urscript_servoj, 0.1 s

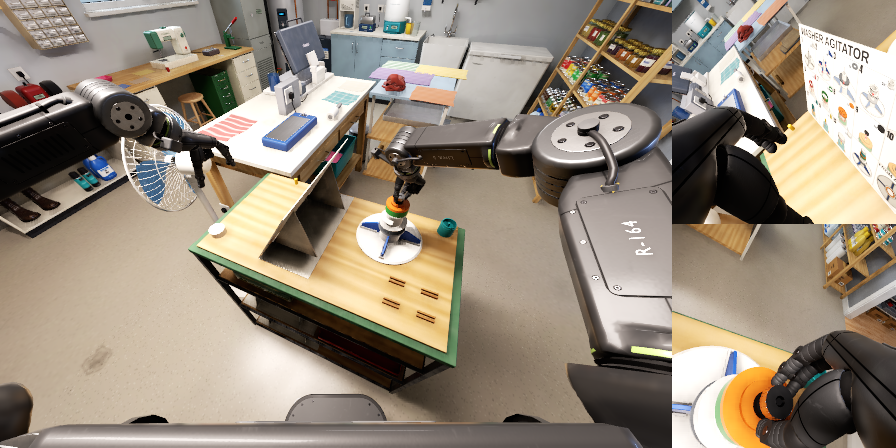R joints 105 21 -131 70 -91 66 -81, 642 -195 213, -13 13 -98, 64 -75 -18, 28, tips 13 19 104, 20 60 105, 5 59 105, -8 34 47, -19 34 43. L joints 105 63 -97 97 91 -58 10, 574 283 352, 1 -1 -100, -90 43 -1, 80, tips 12 7 104, 20 -86 105, 6 -85 105, -8 -34 55, -18 -33 50. Torso joints 851. Base. Head 0 49. Camera 133 1 669, 66 0 -75, 0 -100 0
servoj([1.8369, 0.3579, -2.2785, 1.2146, -1.5922, 1.1508, -1.4149]) # right
rq_move(166) # right
set_thumb([0.013, 0.019, 0.104]) # right
set_index([0.020, 0.060, 0.105]) # right
set_middle([0.005, 0.059, 0.105]) # right
set_ring([-0.008, 0.034, 0.047]) # right
set_little([-0.019, 0.034, 0.043]) # right
servoj([1.8299, 1.1066, -1.6970, 1.6946, 1.5958, -1.0096, 0.1731]) # left
rq_move(3) # left
set_thumb([0.012, 0.007, 0.104]) # left
set_index([0.020, -0.086, 0.105]) # left
set_middle([0.006, -0.085, 0.105]) # left
set_ring([-0.008, -0.034, 0.055]) # left
set_little([-0.018, -0.033, 0.050]) # left
set_torso([0.851])
set_base([0.000, 0.000, 0.0000])
set_head([-0.0017, 0.8484])

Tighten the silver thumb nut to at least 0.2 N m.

servoj([1.8193, 0.5153, -2.1846, 1.3291, -1.6825, 0.9145, -1.9988]) # right
rq_move(159) # right
set_thumb([0.013, 0.017, 0.104]) # right
set_middle([0.005, 0.061, 0.105]) # right
set_ring([-0.008, 0.033, 0.052]) # right
set_little([-0.018, 0.033, 0.046]) # right
servoj([1.8298, 1.1070, -1.6970, 1.6934, 1.5962, -1.0097, 0.1715]) # left
rq_move(2) # left
set_thumb([0.012, 0.006, 0.104]) # left
set_index([0.020, -0.085, 0.105]) # left
set_middle([0.005, -0.086, 0.106]) # left
set_little([-0.017, -0.033, 0.050]) # left
set_base([0.000, 0.000, 0.0002])
set_head([0.0000, 0.8484])
